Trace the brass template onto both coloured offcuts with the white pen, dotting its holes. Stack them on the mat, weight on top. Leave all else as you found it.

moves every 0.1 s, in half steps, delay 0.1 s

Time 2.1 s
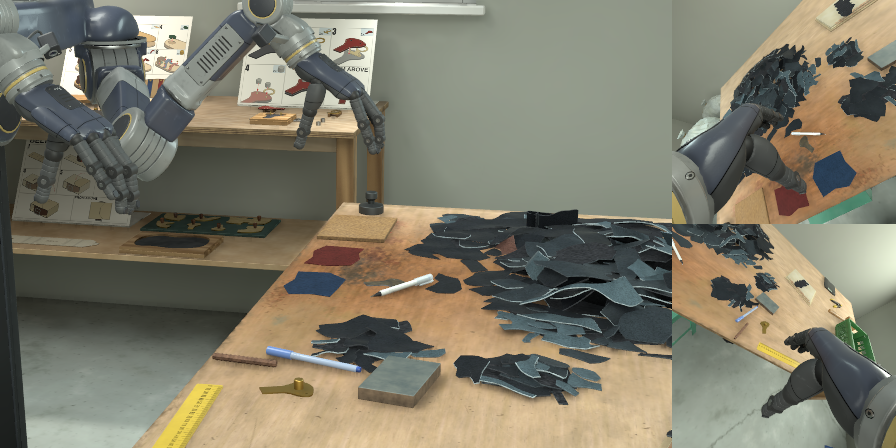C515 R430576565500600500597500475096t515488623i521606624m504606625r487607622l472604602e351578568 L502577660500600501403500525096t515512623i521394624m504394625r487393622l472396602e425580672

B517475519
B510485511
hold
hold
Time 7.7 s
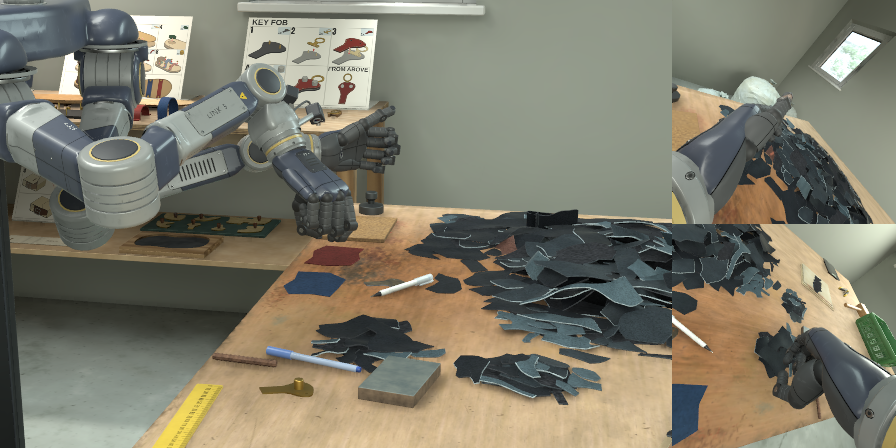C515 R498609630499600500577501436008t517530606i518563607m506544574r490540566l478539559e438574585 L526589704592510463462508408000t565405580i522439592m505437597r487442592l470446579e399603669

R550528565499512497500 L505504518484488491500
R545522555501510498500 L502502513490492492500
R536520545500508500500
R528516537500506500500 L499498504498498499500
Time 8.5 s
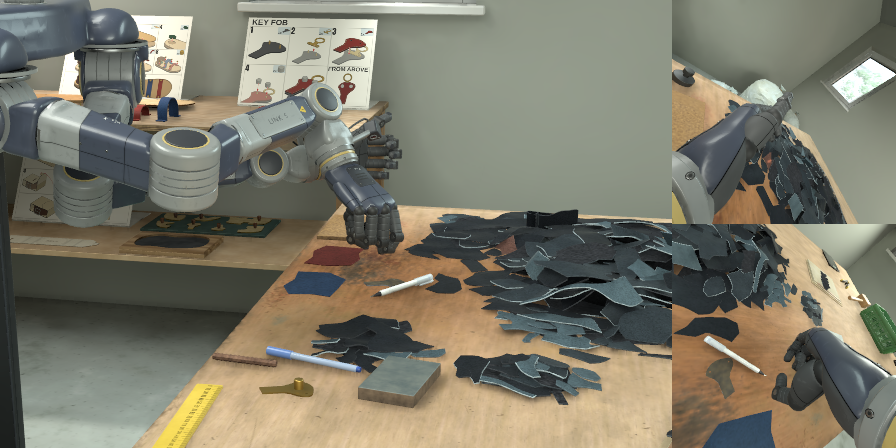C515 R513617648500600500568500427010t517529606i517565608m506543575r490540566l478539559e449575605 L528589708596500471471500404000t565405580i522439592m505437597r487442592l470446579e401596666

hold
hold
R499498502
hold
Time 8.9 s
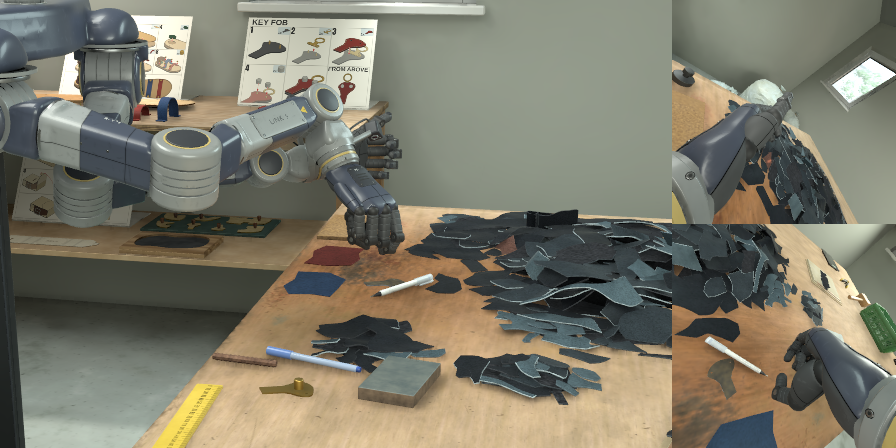C515 R513617648500600500568500427010t517529606i517565608m506543575r490540566l478539559e449575605 L528589708596500471471500404000t565405580i522439592m505437597r487442592l470446579e401596666

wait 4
R497498501
L497498501
hold
hold
R503512505
R508528509500502500500
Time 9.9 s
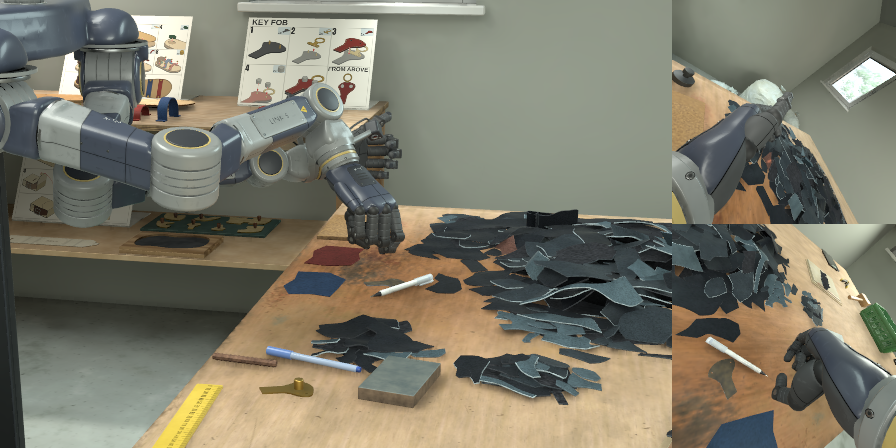C515 R514617649500600500568500427010t517529606i517565608m506543575r490540566l478539559e449575606 L528589708596500471471500404000t565405580i522439592m505437597r487442592l470446579e401596666

R513542513500504500500e504512520
R515548513500504500500e503514522
R511548512e502518520
R506542506
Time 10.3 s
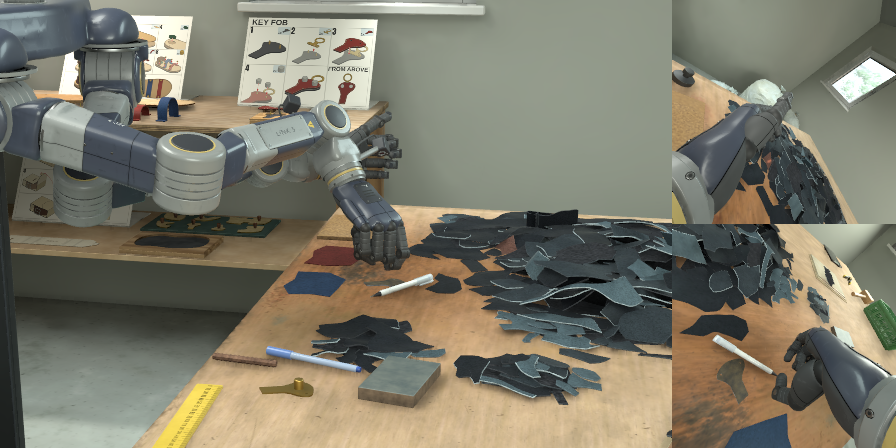C515 R517627651500600500567500426010t517529606i517565608m506543575r490540566l478539559e450579610 L528589708596500471471500404000t565405580i522439592m505437597r487442592l470446579e401596666

R501532503
R499522502
R497512501
hold
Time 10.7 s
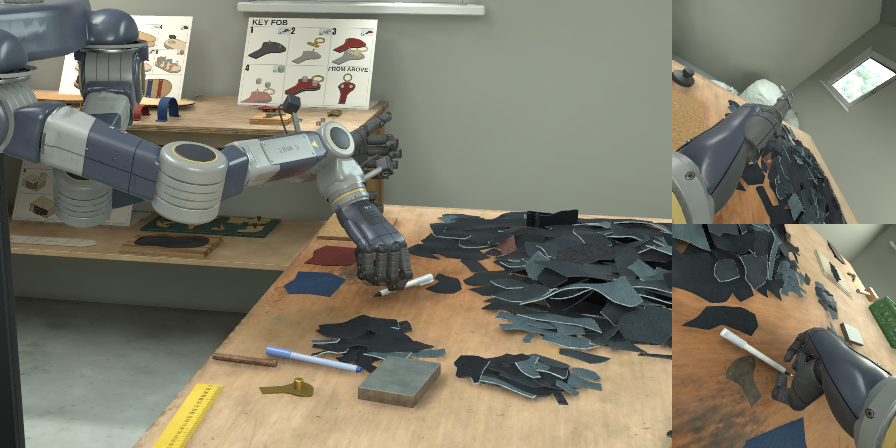C515 R517633652500600500567500426010t517529606i517565608m506543575r490540566l478539559e449581611 L528589708596500471471500404000t565405580i522439592m505437597r487442592l470446579e401596666

hold
hold
R500500500
R500504500
R497506501
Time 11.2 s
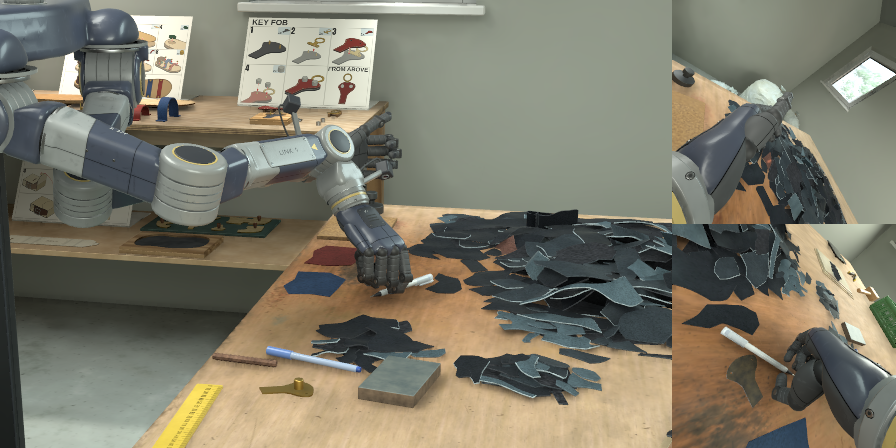C515 R517634652500600500567500426010t517529606i517565608m506543575r490540566l478539559e449582611 L528589708596500471471500404000t565405580i522439592m505437597r487442592l470446579e401596666

R497508501
R498508499
R498508499
R497508501500502500500
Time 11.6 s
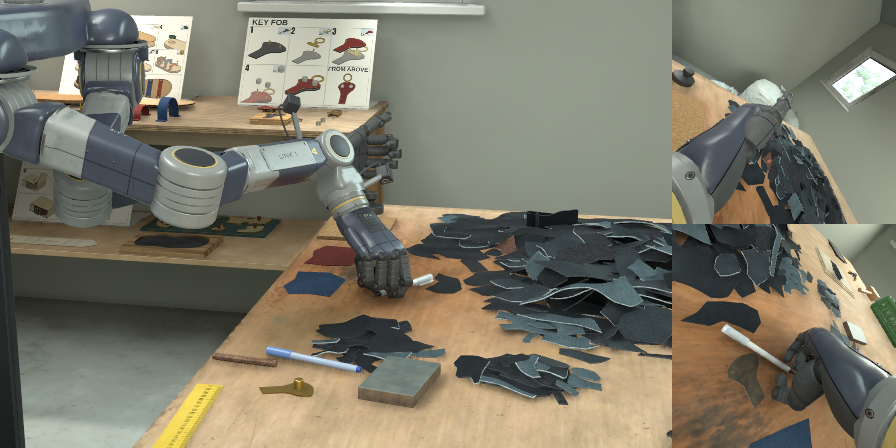C515 R517636652500600500567500426010t517529606i518564608m506543575r490540566l478539559e449582611 L528589708596500471471500404000t565405580i522439592m505437597r487442592l470446579e401596666

R497510501
R497498501500500500500i500501501
hold
Ri500502501
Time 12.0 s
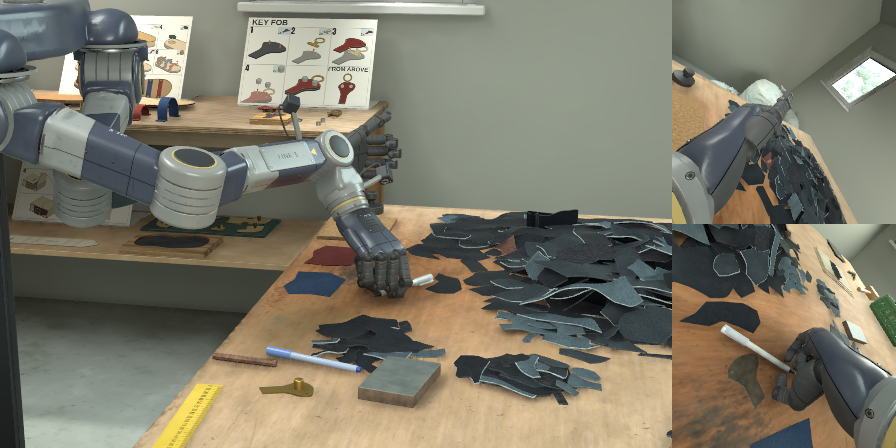C515 R517636652500600500566500425010t517529606i518564608m506543575r490540566l478539559e449583611 L528589708596500471471500404000t565405580i522439592m505437597r487442592l470446579e401596666

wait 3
Rt500504500i500496500
R499500502t500505500i500495500
hold
Ri500495500
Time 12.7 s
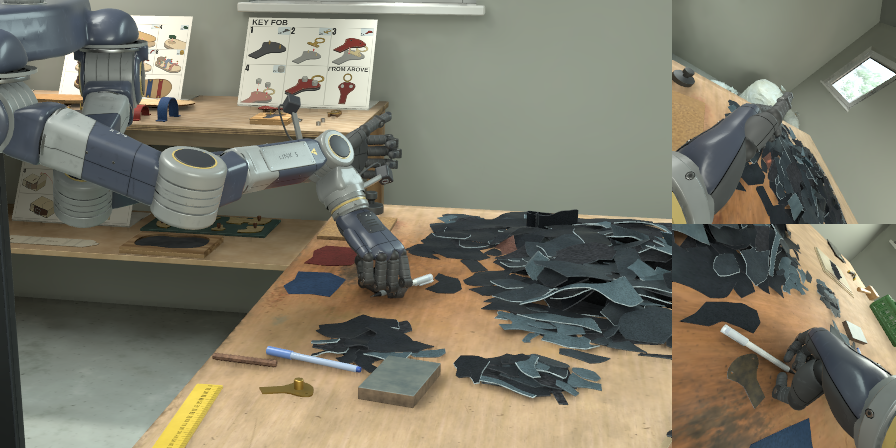C515 R517636652500600500566500425005t517532606i518562608m506543575r490540566l478539559e449583611 L528589708596500471471500404000t565405580i522439592m505437597r487442592l470446579e401596666

R497500501i500495500
Rt500501500
Rt500502500i500495500
Rt500503500i500495500
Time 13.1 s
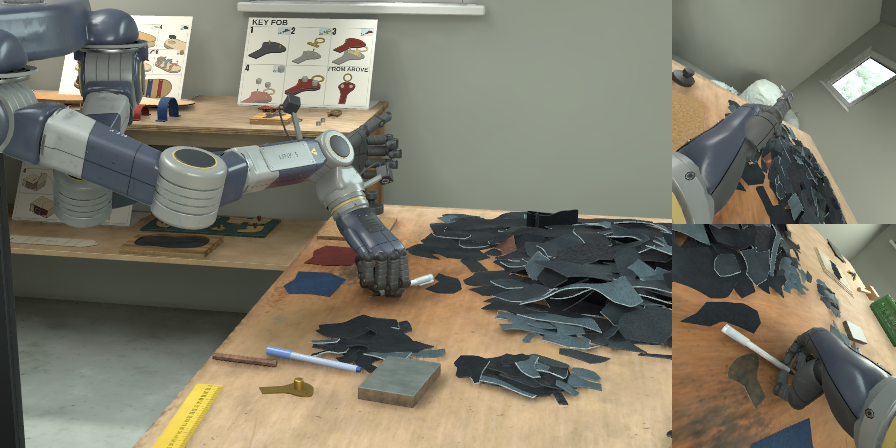C515 R517636652500600500566500425001t517534606i518557608m506543574r490540566l478539559e449583611 L528589708596500471471500404000t565405580i522439592m505437597r487442592l470446579e401596666

Rt500503500
Rt500500499i500500499
Rt501502498i501498498m500500498r500501498l501501499
Rt501504497i501496497m500500497r500500497l501500497
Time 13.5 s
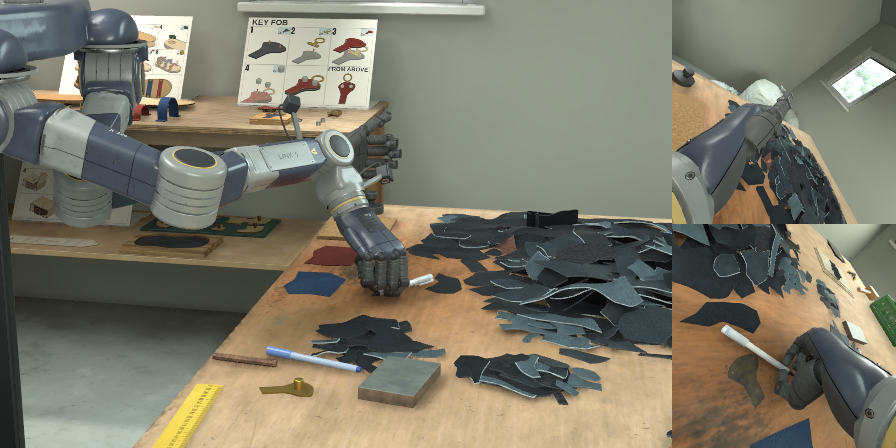C515 R517636652500600500566500425000t517535607i519555608m506543574r490540566l478539559e449583611 L528589708596500471471500404000t565405580i522439592m505437597r487442592l470446579e401596666

hold
Rt500505498i500495498m500500497r500500497l501500497
R497500501m500500497r500500497l501500497
R497502501m500500497
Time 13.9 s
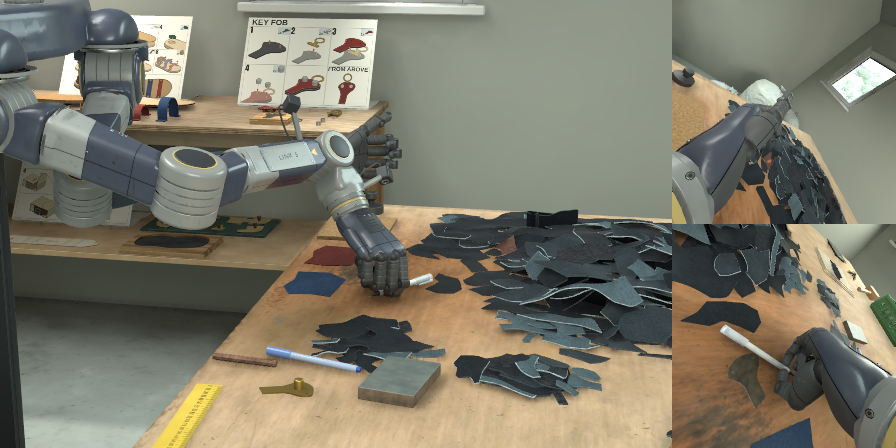C515 R517636652500600500566500425000t518536605i519555607m506543571r490540563l479539557e449583611 L528589708596500471471500404000t565405580i522439592m505437597r487442592l470446579e401596666

Rm500500497r500500497l500500498
Rm500500497l500500498
hold
Rm500500497r500501498l500501498
hold
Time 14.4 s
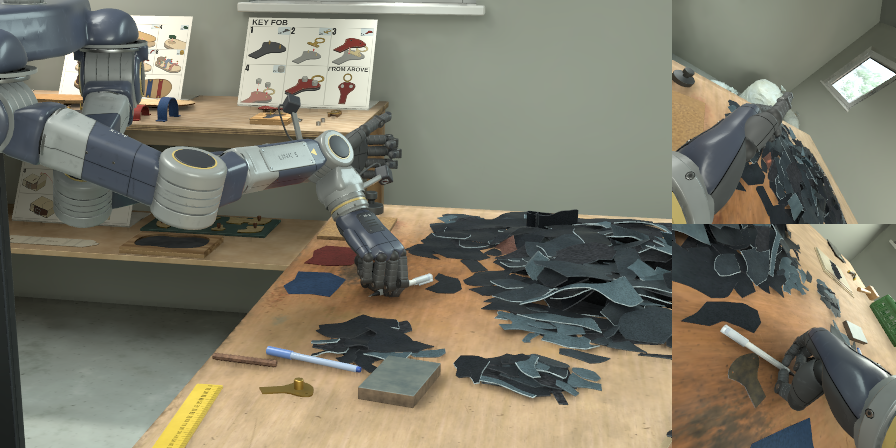C515 R517636652500600500566500425000t517536605i519554607m506543566r490540559l479539553e449583611 L528589708596500471471500404000t565405580i522439592m505437597r487442592l470446579e401596666

hold
R498496499t501509496i502492496m500501499r499502499l500501500
R498488499t502514492i503487492
R500480500t502516491i503485490m500501499l500501500
R499474502m500501499r500501499l500501499
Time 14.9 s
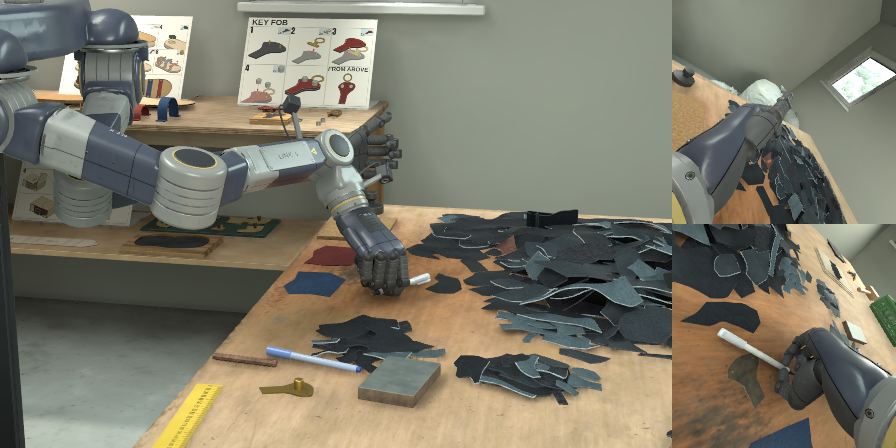C515 R517635652500600500566500425000t517537605i520554607m507544564r490542557l478541552e449582611 L528589708596500471471500404000t565405580i522439592m505437597r487442592l470446579e401596666

R497460501i503485490
R497446501503500499500
R492440506514496490500
R486442510528490480500e479500441 L498498499500502500500
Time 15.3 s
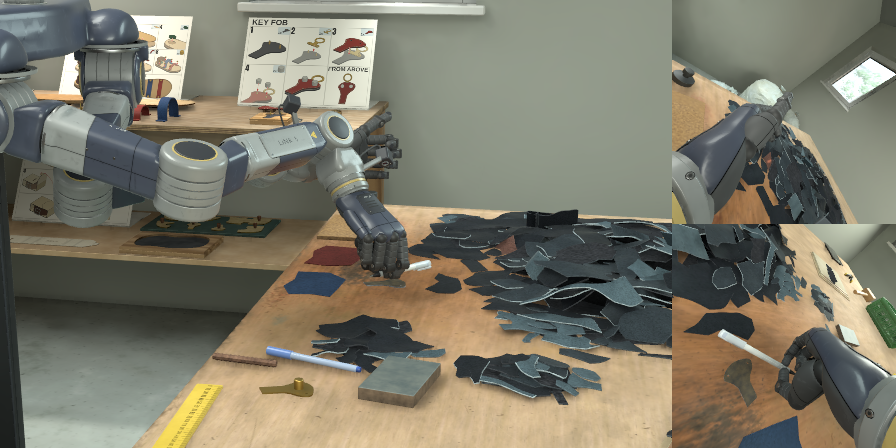C515 R517625652501600502567501425000t517537605i519554608m506545563r490543556l478542551e449579608 L528589708596500471471500404000t565405580i522439592m505437597r487442592l470446579e401596666

R481458513540488473500e464520425 L493496489501508498500
R480472515546486469500e448544422 L488494477501518496500
R479478518549486466500e437560429 L484492465502530492500
R479478520549486466500e429570441 L480490453503540490500
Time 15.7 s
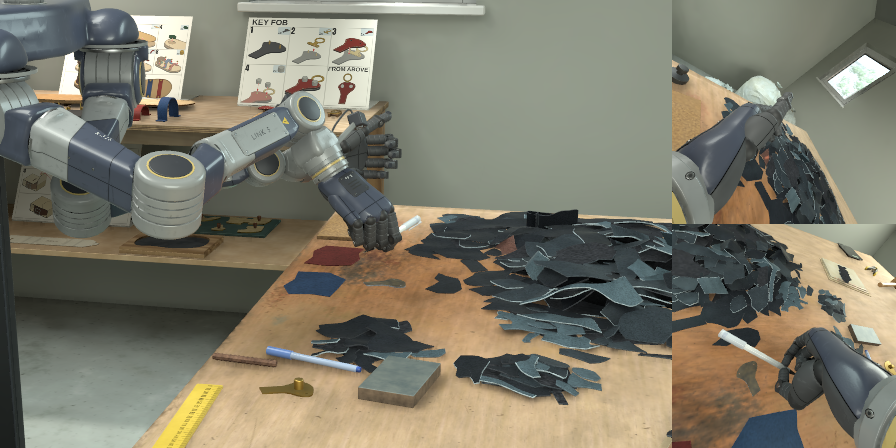C515 R514617655517594528573507432000t517537605i519554608m506545563r490543556l478542551e442584596 L527588705593499465465501407000t565405580i522439592m505437597r487442592l470446579e398604670

R479480520547484465500e423574454 L474488443504548489500e498618642
R481482519547484465500e418576467 L473486434504554489500
R484484518546486469500e418576481 L473486434506554489500
R484484518543488470500e422572495 L474490437506552489500
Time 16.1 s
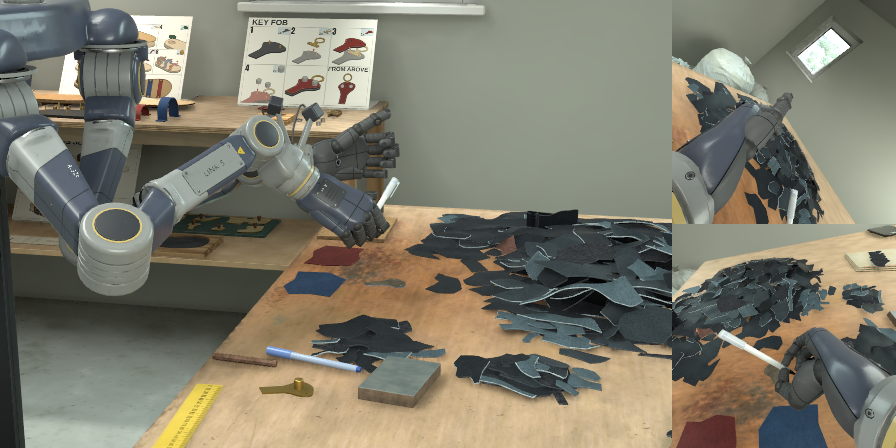C515 R510612661535567566583510446000t517537605i519554608m506545563r490543556l478542551e422603584 L521585689572493431431508428000t565405580i522439592m505437597r487442592l470446579e399632708

R483486520542488469500e423566504 L476494439505550491500
R485486520542486469500e429560512 L478492440505548491500
R486486517541486471500e438548516 L479486443503546490500
R487488515538488474500e451536514 L481486448501542490500
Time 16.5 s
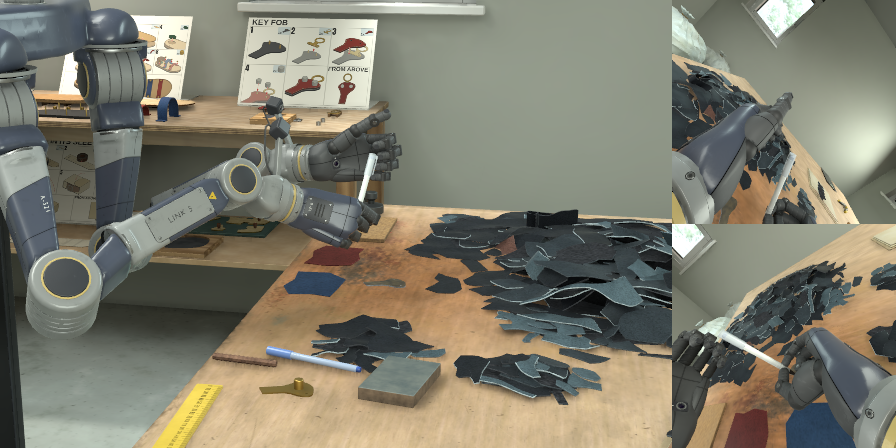C515 R508608666539539584589507456000t517537605i519554608m506545563r490543556l478542551e410614585 L516584676545493411412514454000t565405580i522439592m505437597r487442592l470446579e405635720

R489488515533490477500e465522510 L483484455501536490500
R491490514528492480500e479512506 L487486462501532490500
R492492512522494484500e489504501 L489490469502526492500
R493494508516496489500e496500499 L490492478501518496500
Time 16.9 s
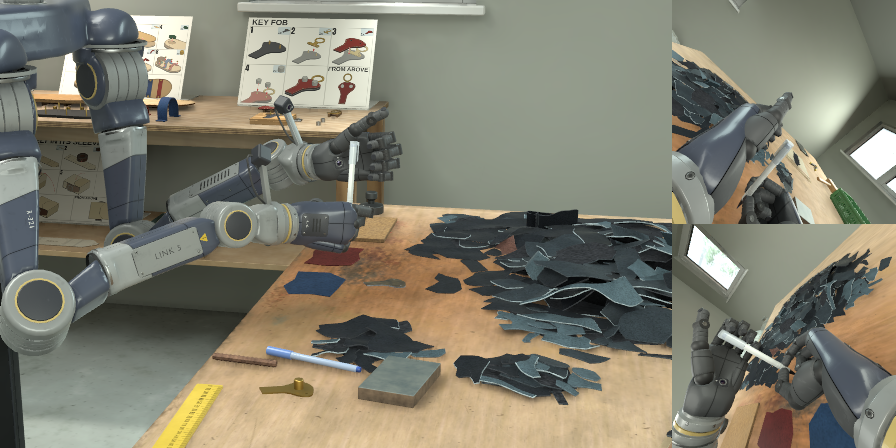C515 R505604669536510593593502464000t517537605i519554608m506545563r490543556l478542551e401619587 L511582665518492402404521481000t565405580i522439592m505437597r487442592l470446579e411634718

R496496507511496493500t503515493i504484489m500500499e501500498 L494494487501510498500
Re503500499
hold
R497498501
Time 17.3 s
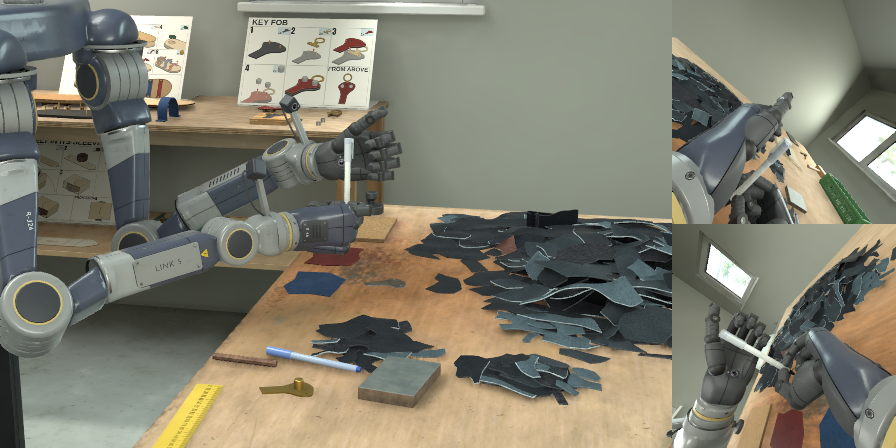C515 R505603670534500594594500466000t518537606i519554608m507545562r490543556l478542551e401620587 L510581661509493401403523490000t565405580i522439592m505437597r487442592l470446579e414634716

hold
hold
L490500492
L478502484
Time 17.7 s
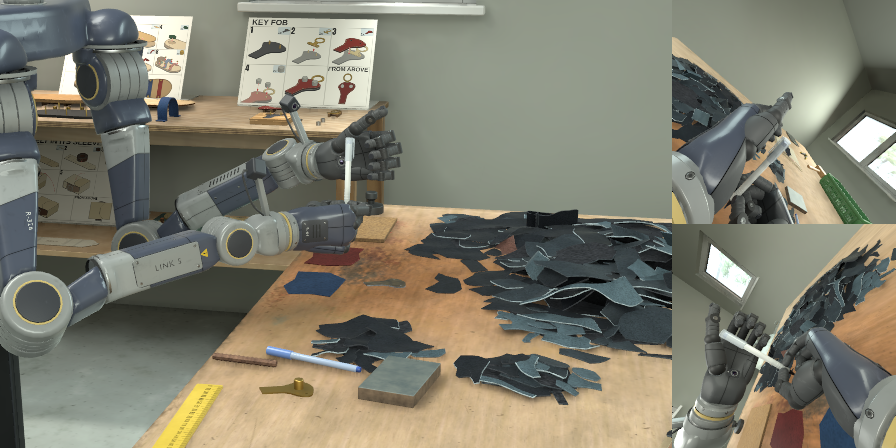C515 R505603670534500594594500466000t518537606i519554608m507545562r490543556l478542551e401620587 L510581661509493401403523489000t565405580i522439592m505437597r487442592l470446579e414634716

L467504479499500502500
L462506475
L466506476
L471506480499502502500
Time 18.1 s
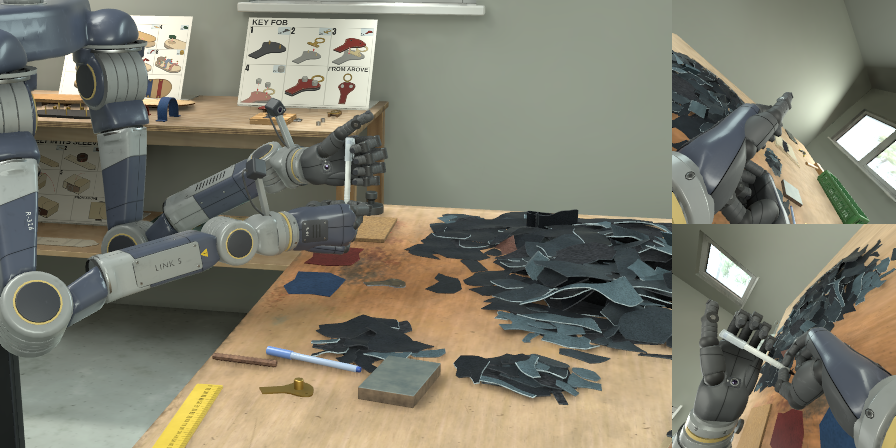C515 R505603670534500594594500466000t518537606i519554608m507545562r490543556l478542551e401620587 L503582656509493401403522490000t565405580i522439592m505437597r487442592l470446579e410635719

L476504484
L481504487
hold
Li500499500
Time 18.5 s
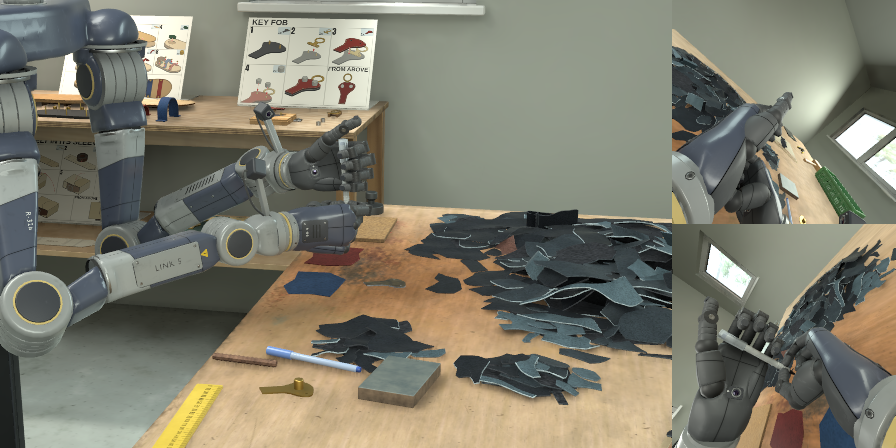C515 R505603670534500594594500466000t517537606i519554608m507545562r490543556l478542551e401620587 L499583653508493401403521490000t565405580i522439592m505437597r487442592l470446579e406636721

hold
Rt503514492i504484487 Lm500507489r501506489l501505491
hold
Li500501500m500506489r501505489l501505491
Lm500507488r500506489l500505491
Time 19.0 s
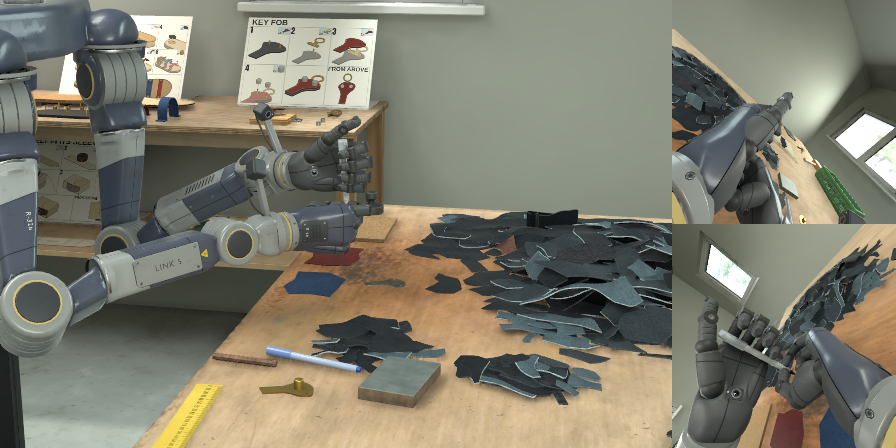C515 R505603670534500594594500466000t517537606i519554608m507545562r490543556l478542551e401620587 L499583653508493401403521490000t565405580i522438592m505442589r488446584l471450572e406636721

Lm500507488r500506488l500504491
Lm500506488r500506488l500503491
Lt499499500i500501498m501500500r500500501l500500501
Li500502498m500500499r500500499l500500501
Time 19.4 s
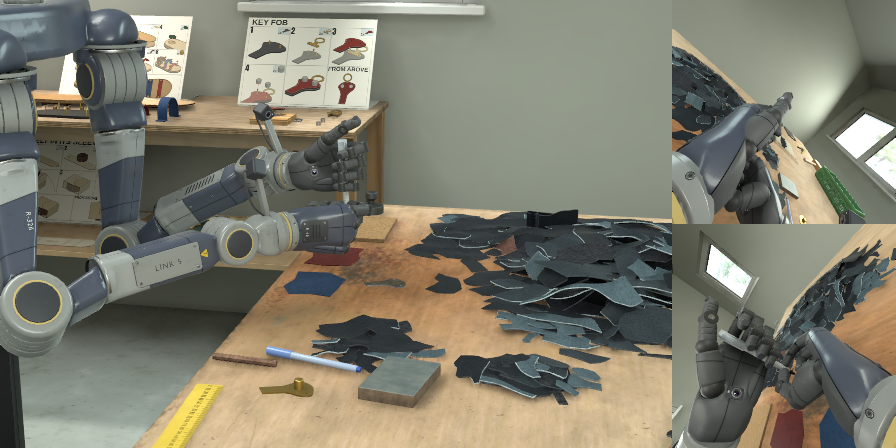C515 R505603670534500594594500466000t517537606i519554608m507545562r490543556l478542551e401620587 L499583653508493401403521490000t565405580i522439592m505450575r488453570l471455562e406636721

Li500503497m500500499r500500499l500499500
Li500503496m500500498r500500498l500500499
Li500504495m500500497r500500498l500500499
Li500503495m500500497r500500498l500500499
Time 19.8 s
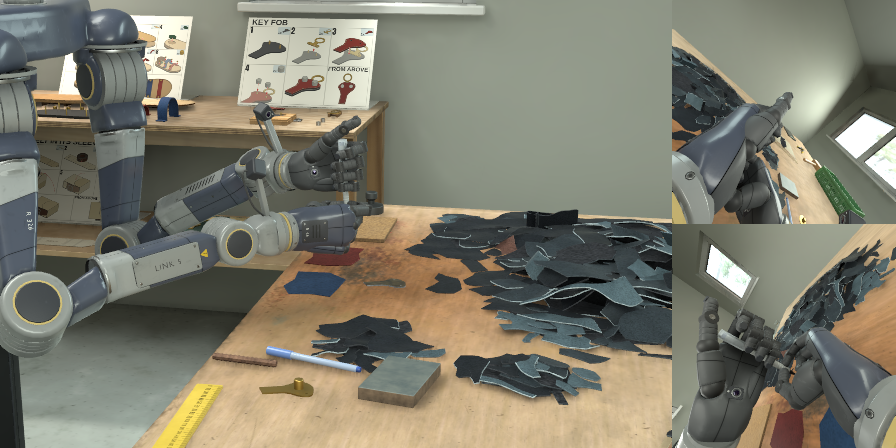C515 R505603670534500594594500466000t517537605i519554608m507545562r490543556l478542551e401620587 L499583653508493401403521491000t565405580i522442588m505450574r488453569l471454562e406636721

Li500503496m500500496r500500497
Li500502496m500500496r500500497
Li500502496m500500496r500500497l500500498
Lt499500500i500502496m500500496r500500497
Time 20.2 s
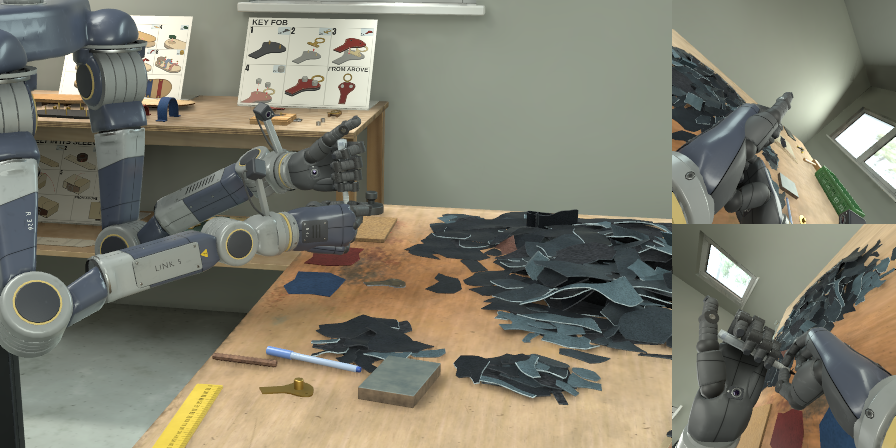C515 R505603670534500594594500466000t517537605i519554608m507545562r490543556l478542551e400620587 L499583653508493401403521491000t565405580i522445583m505450570r488453567l471454561e406636721

Li500502496m500500496r500500497
L499498497i500502496m500500497r500500497l500500499
L501498492i500502496m500499497r499500497l500500499
L502498486i500501496m500499497r499500497
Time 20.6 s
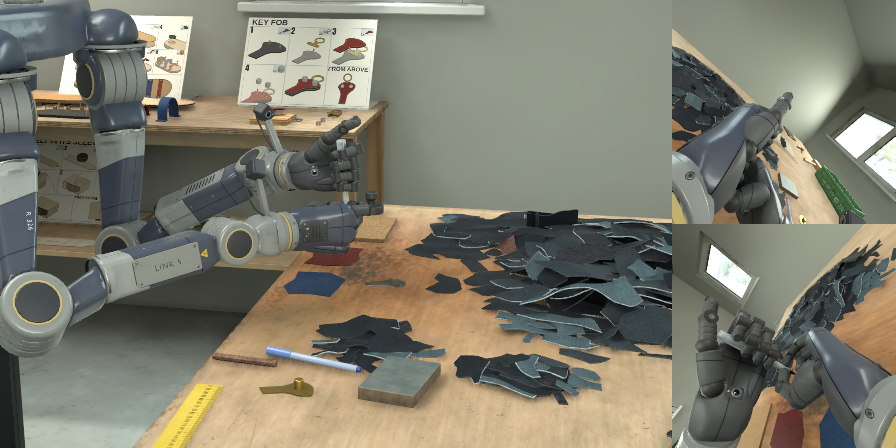C515 R505603670534500594594500466000t517537605i519554608m507545562r490543556l478542551e400620587 L499583652508493401403521491000t565405580i522447578m505450565r488453563l471454559e407636721

L503496484i500501496m500499497l500500499
L503496484i500501496m500499496r500499497l500500499
L504498487i500501497m500499497
Rt503514494 L502498488i500501497m500500497l500500499
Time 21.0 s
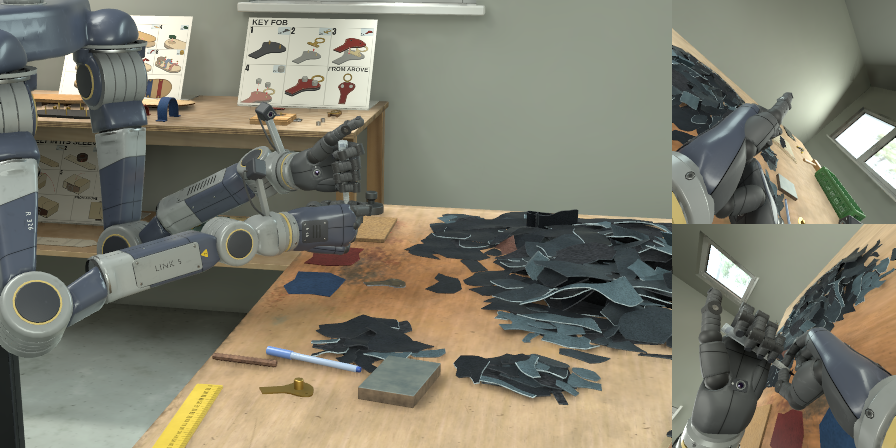C515 R505603670534500594594500466000t517537605i519554608m507545562r490543556l478542551e401620587 L500583649508493401403521490000t565405580i522448573m505450563r487453560l471454558e408635719

Lm500500499r500500499
Lt496498499i500500497m500500498
Lt494497499
Lt493496498i500500497m500499496r500499497l500500499
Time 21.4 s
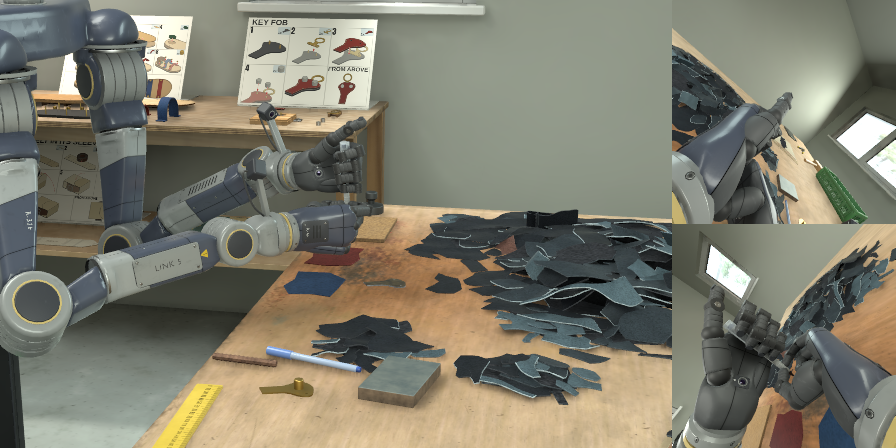C515 R505603669534500594594500466000t518537606i519554608m507545562r490543556l478542551e401619587 L501583648509494401403521490000t563404580i522449570m505452562r487454559l471454557e408635718

Lt494497499i500500497
Rt501507497i502491494 Li500500497
Rt500500499i500499500 Lt500500501i500500497m500499496r500499497l500500499
Rt500498500i500501500 Lt503501501i500500497
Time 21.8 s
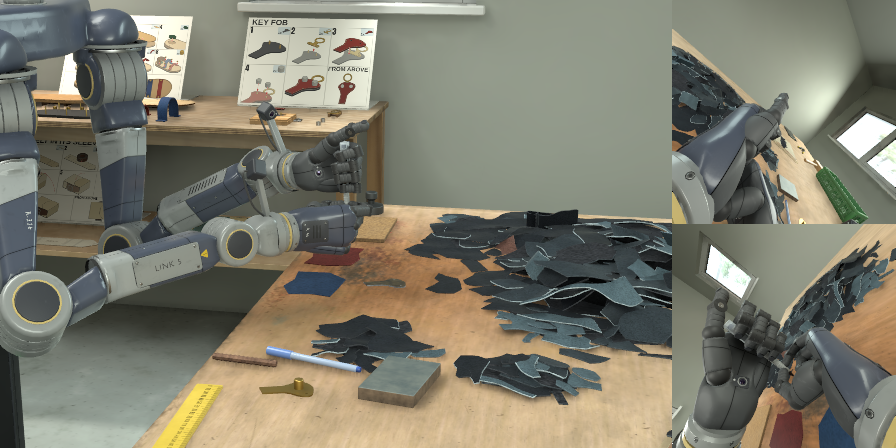C515 R505603669534500594594500466000t518537606i519554608m507545562r490543556l478542551e400619587 L501583648509494401403521490000t558402579i522449567m505453560r488454558l471454556e409635718

Rt500497500i499503500 Lt506503501r500499497l500500499
Rt500496502i499504500 Li501500497m500499496r500499497l500500499
Rt500492501i499510500m500499503r500499502l500499501
Rt500492500i499512499m500499506r500499504l500500503 Lr500499497
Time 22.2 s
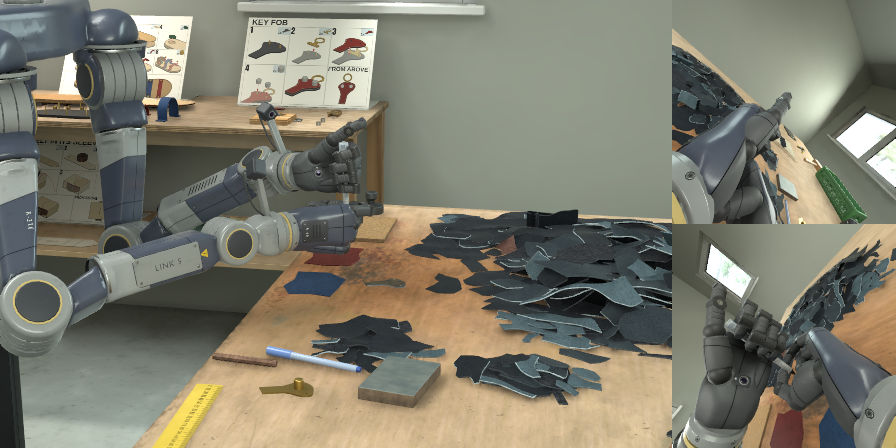C515 R505603670534500594594500466003t518534606i518557608m507545562r490543556l478542551e401619587 L501583648508493401403521490000t564404580i523449565m505454557r488455556l471454555e409635718

Rt500495500i499509500m500500507l500499504 Li500500498m500499497r500499498l500500499
Rt500498500m500500506r500499507 Lr500499498
Ri500500501m500500506r500499505l501498505 Li500500498m500499497r500499498
Ri500499500r500499505l501498503 L499498502i500500498
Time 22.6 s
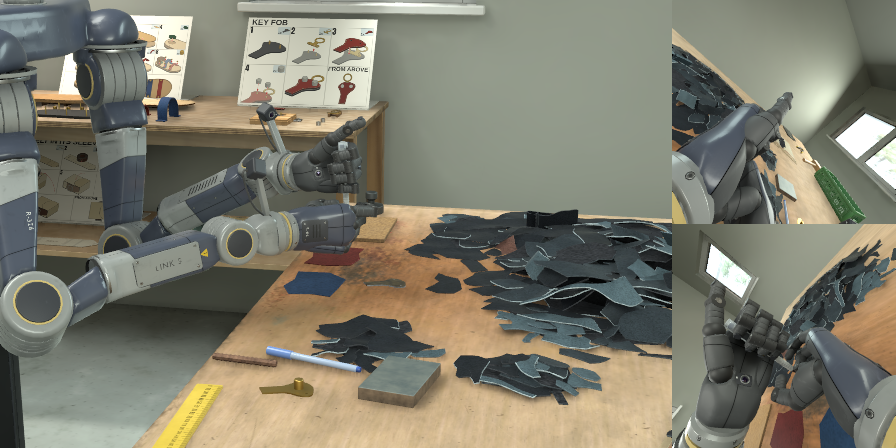C515 R505603670534500594594500466015t517526607i517568608m507544570r490541562l478541555e401620587 L501583648508493401403521490000t565405580i523450563m505455555r488456554l471454554e409635718

Rr500500502l501499503e498506508 Lr499499498l500500499
Rm500500501l500500502 Li500499498m500498498r499499498
Rr500500501e495512515 Li500499498r500499498
Rl500500501 Lr500499498
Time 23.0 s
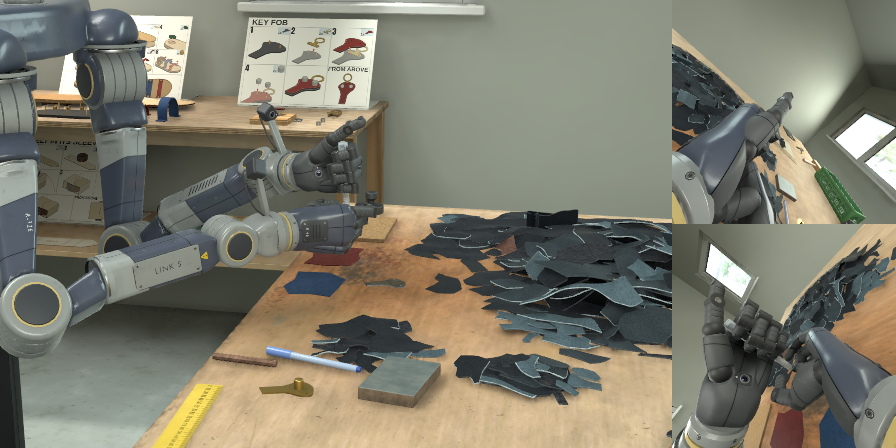C515 R505603670534500594594500466015t517526606i517567608m507544573r490540566l479539558e400621588 L501583648508493401403521490000t565405580i523451562m505455554r487456553l471454554e409635718

Rm500500501e491516522 Li500499497r500499497l500500499
Re488522530
Re489522532 Li500499497
Re489522534 Lt499499500i500499497r500499497
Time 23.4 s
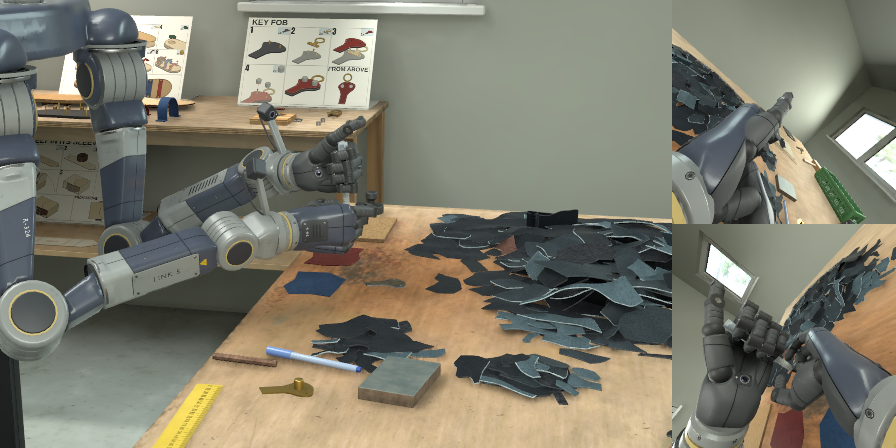C515 R505603670534500594594500466014t517526606i517567608m507544574r490540566l478539559e398624593 L501583648508493401403521490000t565405580i523451561m505455553r488457551l471455553e409635718

Re489522541 Ll500500499
Re489522545 Li500499497
Re489522547 Lr500498497
Re491520547
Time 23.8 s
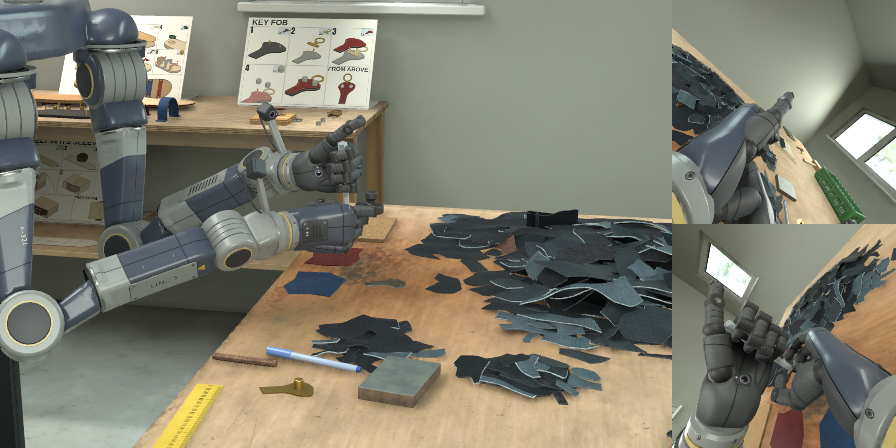C515 R505603670534500594594500466014t517526606i517567608m507544574r490540566l478539559e395629602 L501583648508493401403521490000t566406580i523452560m505455553r488457549l471455552e409635718

Re491516546 Li500499497l499500499
Re495512542
R498498499e496510539
R493498489e491508527
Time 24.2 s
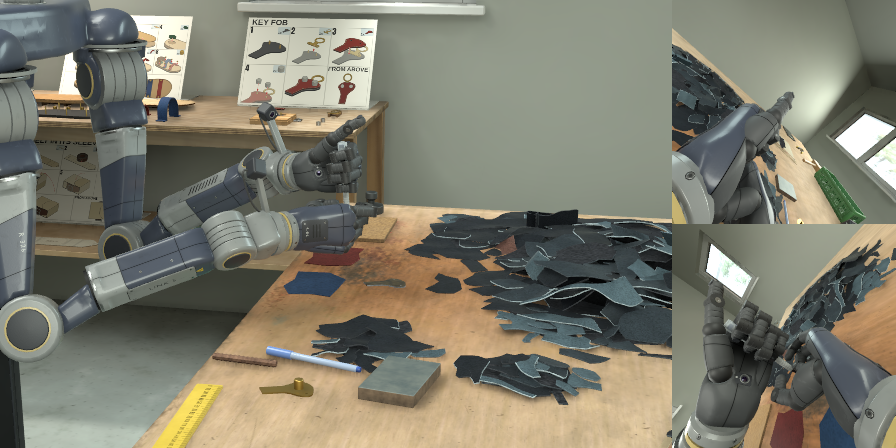C515 R505603670534500594594500466014t517526606i517567608m507544574r490540566l478539559e393633612 L501583648508493401403521490000t567406580i523452560m505455553r488458547l470455552e409635718

R488498473 Ll500499499
R480498451
R475498435
R471498421493502502500
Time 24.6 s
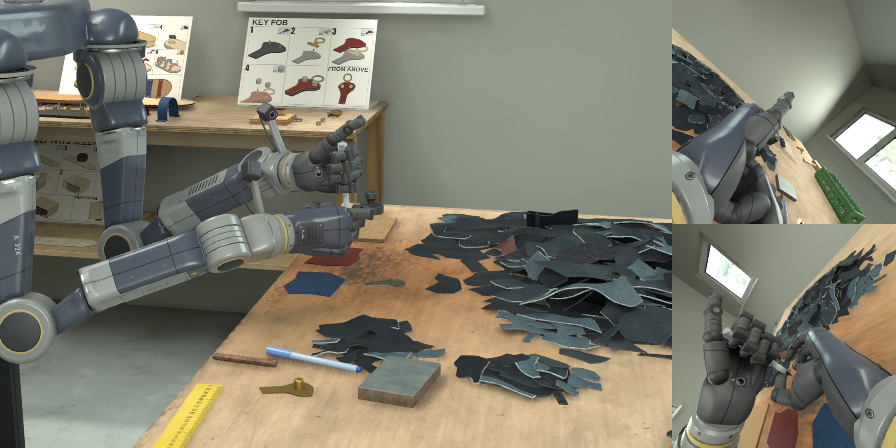C515 R503603664534500594594500466014t517526606i517567608m507544574r490540566l478539559e389635616 L501583648508493401403521490000t567406580i523452560m505455553r488458547l470455552e409635718

R471500408485502508500
R473500403475502513500
R477502402465502518500
R482502401460504520500 L500500513497498501500
